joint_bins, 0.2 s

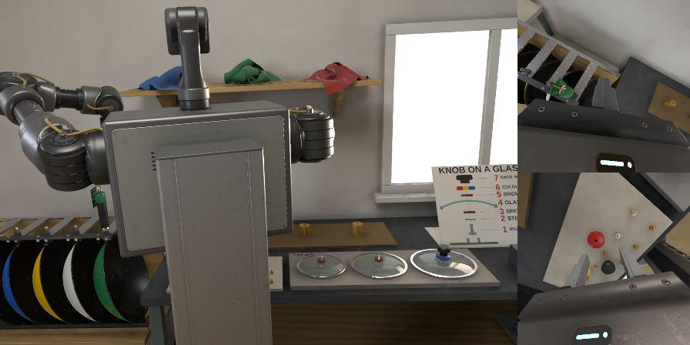R joints 88 21 -114 114 -68 -12 63, 425 -156 907, 0 -1 -100, -88 -47 1, 55. L joints 112 30 -107 113 -71 -29 -8, 632 201 1168, 70 1 -71, 1 -100 0, 0. Torso joints 826. Base. Camera -861 87 1497, 94 -22 -26, -24 -97 -5

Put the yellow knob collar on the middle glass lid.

123 109 134 108 124 132 158 127 128 128 128 128 128 128 128 1 128 128 128 128
